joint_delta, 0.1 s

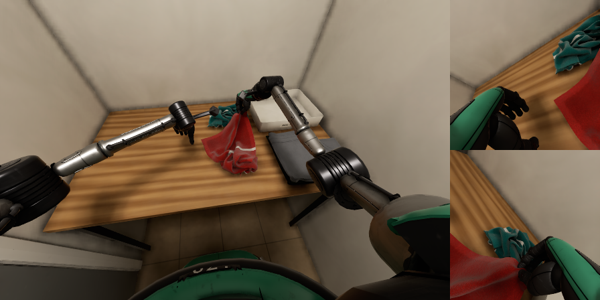R joints 52 18 -23 64 37 -63 -11, 693 -201 132, 8 4 -100, 92 37 9, 0, tips 16 46 121, 22 59 126, 3 56 125, -13 51 121, -28 53 109. L joints 67 26 -76 89 28 -80 78, 588 46 111, 4 2 -100, -97 -24 -4, 46, tips 15 -16 124, 21 -77 125, 4 -77 125, -13 -78 121, -28 -80 110. Torso joints 307. Base. Head -9 46. Camera 120 -35 562, 63 -9 -77, -15 -99 0

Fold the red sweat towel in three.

Rt505531481i497475489m502490495r500500500l500500500 L497454495433489527495499t499500500i500500500m500500500r500500500l500501500 B500500500
